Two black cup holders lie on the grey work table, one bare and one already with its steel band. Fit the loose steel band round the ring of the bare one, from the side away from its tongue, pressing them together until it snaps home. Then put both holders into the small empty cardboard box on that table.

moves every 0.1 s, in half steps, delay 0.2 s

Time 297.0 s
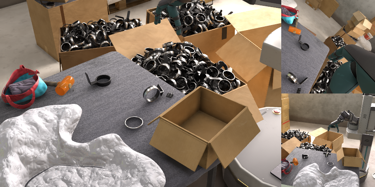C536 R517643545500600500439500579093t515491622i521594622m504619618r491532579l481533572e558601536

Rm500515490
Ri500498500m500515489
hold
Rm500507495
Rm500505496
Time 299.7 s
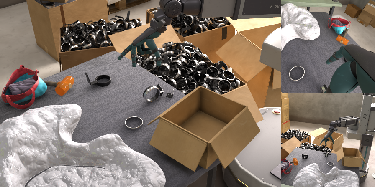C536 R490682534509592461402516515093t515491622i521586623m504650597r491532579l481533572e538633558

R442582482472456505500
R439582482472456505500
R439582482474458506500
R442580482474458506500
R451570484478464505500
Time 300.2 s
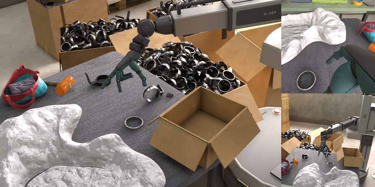C536 R477701529523582447403512477093t515491622i521586623m504650597r491532579l481533572e514658568

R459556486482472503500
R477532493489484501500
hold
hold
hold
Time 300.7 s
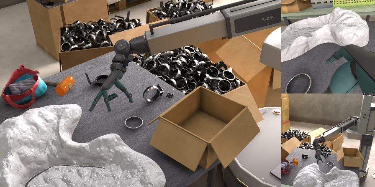C536 R467715525534574442412504452093t515491622i521586623m504650597r491532579l481533572e497674571

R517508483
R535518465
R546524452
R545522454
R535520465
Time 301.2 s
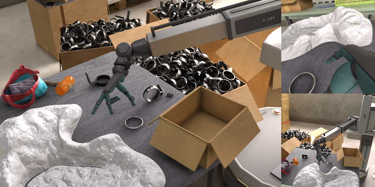C536 R472718520534574442412504452093t515491622i521586623m504650597r491532579l481533572e504676566

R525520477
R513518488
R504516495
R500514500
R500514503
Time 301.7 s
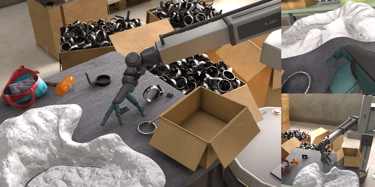C536 R479723512534574442412504453093t515491622i521586623m504650597r491532579l481533572e509681561

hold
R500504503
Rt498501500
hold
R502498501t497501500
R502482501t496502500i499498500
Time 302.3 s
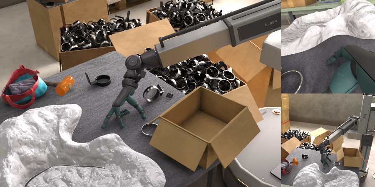C536 R479725512535574442412504452093t517491622i521587623m504650597r491532579l481533572e509683561

R500464503i499499500
R488460514t499500500
R477464527t501499500i500501500
R463474540
R457482547
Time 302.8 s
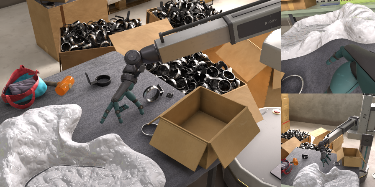C536 R476718516534574443412504452093t514492622i520586623m504650597r491532579l481533572e507676563

R458486546
R466486540t501500500
R479492524
hold
hold
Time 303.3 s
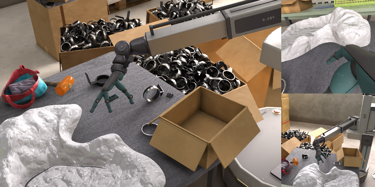C536 R467715525534574442412504452093t515492622i520586623m504650597r491532579l481533572e498674571

R500498503
R503498500500498500500
R520498486500492500500
R542500470500484500500
R559498456500478500500
R567498449500476500500
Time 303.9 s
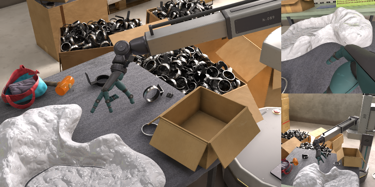C536 R473715520539574445416504446093t515492622i520586623m504650597r491532579l481533572e499674569

R563498454498478499500
R550498463498482499500
R527498481
R510498495500496500500
hold
